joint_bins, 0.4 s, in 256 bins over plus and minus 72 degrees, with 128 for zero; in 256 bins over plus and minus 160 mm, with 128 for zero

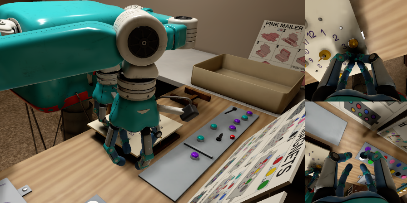R joints 86 58 -60 89 -86 102 -19, 519 -255 135, -1 -1 -100, -36 -93 1, 31, tips 0 -22 123, 22 0 123, 0 22 123, -22 0 123. L joints 101 5 -74 88 -89 89 32, 318 -120 56, 1 0 -100, 31 -95 0, 10, tips 0 11 122, 12 0 122, 0 -13 122, -12 0 122. Torso joints 310. Base. Camera 735 -515 419, -51 73 -46, 80 60 6

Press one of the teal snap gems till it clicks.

128 128 128 128 128 128 128 62 128 128 128 128 128 128 128 128 128 128 128 128 131 139 134 133 134 134 124 35 128 135 130 138 128 131 128 118 130 118 128 131 128 128 128 128
